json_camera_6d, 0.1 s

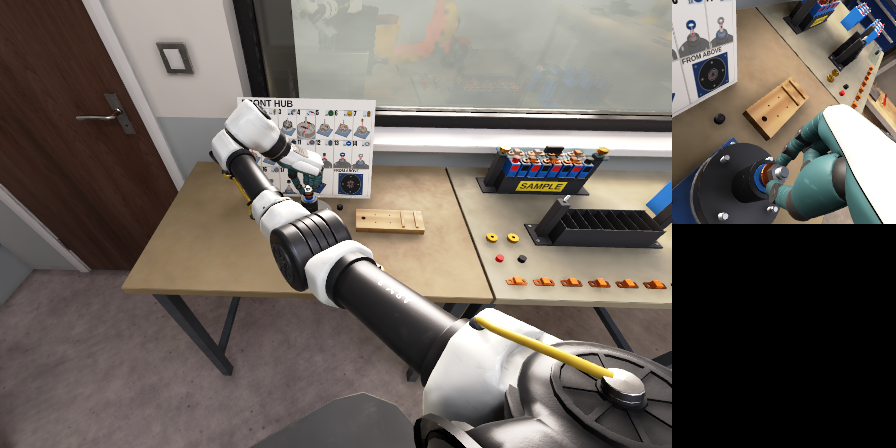R -71 -90 745, -1 68 73, 97 -17 17, 6, tips 15 32 124, 15 62 125, 7 44 64, -10 42 57, -22 41 52. Base. Head -27 46. Camera 653, 0 -68 -73
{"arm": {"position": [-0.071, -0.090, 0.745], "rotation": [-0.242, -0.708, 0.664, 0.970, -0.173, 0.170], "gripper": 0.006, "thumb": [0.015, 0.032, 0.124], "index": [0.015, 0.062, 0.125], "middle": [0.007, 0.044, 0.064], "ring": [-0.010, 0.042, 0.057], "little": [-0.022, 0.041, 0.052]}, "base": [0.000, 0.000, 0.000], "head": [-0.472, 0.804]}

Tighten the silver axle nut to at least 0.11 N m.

{"arm": {"position": [-0.071, -0.091, 0.745], "rotation": [-0.245, -0.703, 0.668, 0.969, -0.174, 0.173], "gripper": 0.003, "thumb": [0.015, 0.033, 0.124], "index": [0.015, 0.061, 0.125], "middle": [0.007, 0.044, 0.064], "ring": [-0.011, 0.042, 0.058], "little": [-0.021, 0.041, 0.053]}, "base": [0.000, 0.000, 0.000], "head": [-0.472, 0.804]}
